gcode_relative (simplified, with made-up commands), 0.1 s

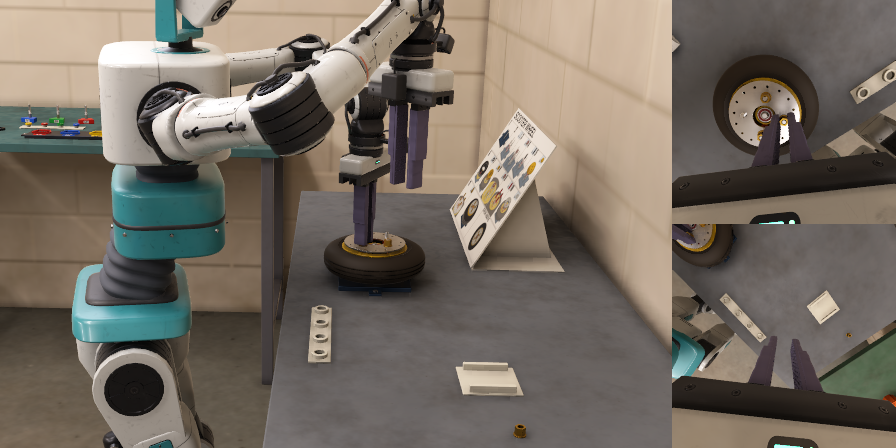R 383 -334 1151, 0 0 -100, 49 -87 0, 24. L 408 4 946, 0 0 -100, -66 -75 0, 13. Base. Camera -3 -1583 1486, 21 93 -30, 98 -21 2

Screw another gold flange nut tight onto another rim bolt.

T2 G91 G1 X0.0 Y0.0 Z0.0 A0.0 B0.0 C0.0 S24.1
